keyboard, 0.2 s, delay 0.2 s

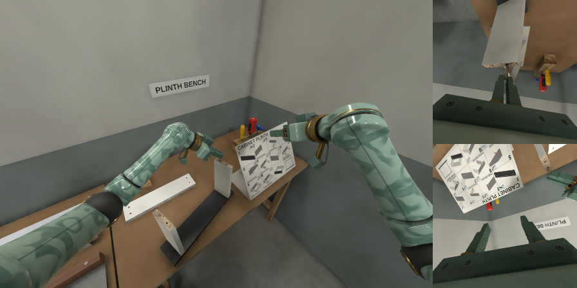R 225 265 409, -22 57 79, -96 -1 -27, 66. L 14 414 463, 71 66 25, -31 -2 95, 6. Base. Head 9 38. Camera 694, 0 61 79, 100 0 0

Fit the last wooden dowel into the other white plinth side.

L> f1 x6
